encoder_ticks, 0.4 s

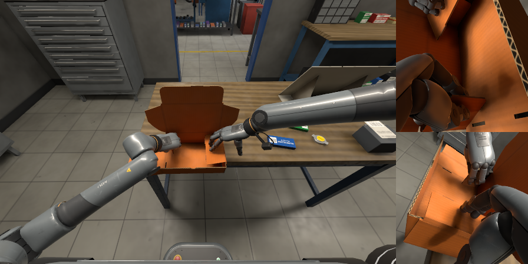R joints 100 72 -117 120 130 -20 -46, 478 -114 880, -1 7 -100, 23 97 6, 96, tips 17 -13 122, 29 104 124, 6 108 124, -18 107 121. L joints 9 45 -39 124 22 -52 -17, 522 120 836, 46 17 -87, -42 91 -4, 0, tips 13 -41 123, 24 -53 125, 6 -53 123, -14 -42 56. Torso joints 638. Base. Head 0 49. Camera 124 -1 1391, 66 0 -75, 0 -100 0
3182,2864,718,3411,3531,1818,1527,96,17,-13,122,29,104,124,6,108,124,-18,107,121,2155,2562,1604,3455,2303,1453,1859,0,13,-41,123,24,-53,125,6,-53,123,-14,-42,56,638,0,0,2048,2049,2602

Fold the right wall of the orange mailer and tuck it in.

3140,2872,758,3392,3552,1804,1488,96,17,-13,122,29,106,124,6,106,125,-18,106,121,2159,2557,1594,3428,2316,1458,1852,0,23,-79,100,22,-30,114,6,-37,113,-14,-42,56,637,0,0,2048,2049,2602
